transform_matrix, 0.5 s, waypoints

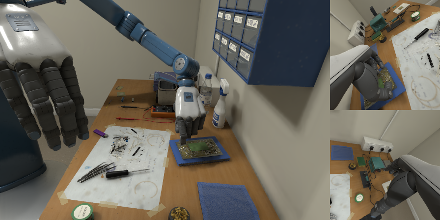R 738 25 333, 0 0 -100, 100 0 0, 136, tips 21 -15 175, 30 148 177, 6 149 178, -18 150 173, -40 147 146. L 710 448 68, -2 -2 -100, -77 64 0, 34, tips 22 -28 161, 22 -105 163, 9 -62 105, -14 -57 94, -30 -55 84. Camera 1131 -93 538, -61 65 -46, 71 70 4
right matrix: -0.001 1.000 0.000 0.738 1.000 0.001 0.003 0.025 0.003 0.000 -1.000 0.333; gripper: 0.136; thumb: 0.021 -0.015 0.175; index: 0.030 0.148 0.177; middle: 0.006 0.149 0.178; ring: -0.018 0.150 0.173; little: -0.040 0.147 0.146
left matrix: -0.638 -0.770 -0.020 0.710 -0.770 0.638 -0.021 0.448 0.029 0.002 -1.000 0.068; gripper: 0.034; thumb: 0.022 -0.028 0.161; index: 0.022 -0.105 0.163; middle: 0.009 -0.062 0.105; ring: -0.014 -0.057 0.094; little: -0.030 -0.055 0.084

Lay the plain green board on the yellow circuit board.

right matrix: -0.001 1.000 0.001 0.738 1.000 0.001 0.001 0.025 0.001 0.001 -1.000 0.333
left matrix: -0.639 -0.769 -0.026 0.650 -0.768 0.640 -0.032 0.393 0.041 0.000 -0.999 0.102; index: 0.021 -0.105 0.163
